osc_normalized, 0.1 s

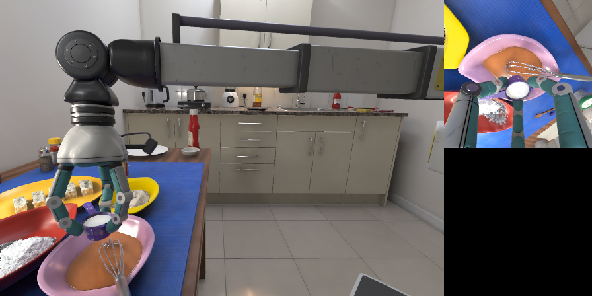R 513 742 82, -17 12 -98, -79 57 21, 38, tips 0 -27 146, 23 13 147, -24 14 147. Camera 158 836 278, 67 -71 -23, -72 -69 2

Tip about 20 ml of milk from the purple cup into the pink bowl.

[-0.004, 0.003, 0.000, 0.000, 0.000, 0.000, 0.67, 0.000, 0.000, 0.000, 0.000, 0.000, 0.000, 0.000, 0.000, 0.000]
